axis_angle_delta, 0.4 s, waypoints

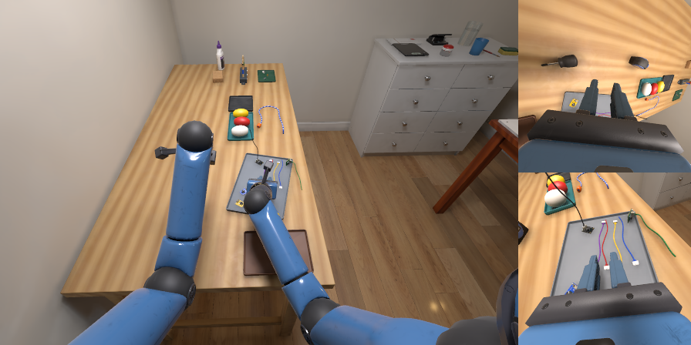R 701 -146 43, 80 -27 -53, -32 -95 -1, 22. L 675 64 182, 52 9 -85, 84 -23 49, 26. Camera 110 -15 707, 69 -13 -72, -18 -98 0

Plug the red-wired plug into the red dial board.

right position: 0.4 -0.2 -2.0; rotation: -0.23 -0.25 -0.94 1.7; gripper: 1.7
left position: 0.0 0.0 0.0
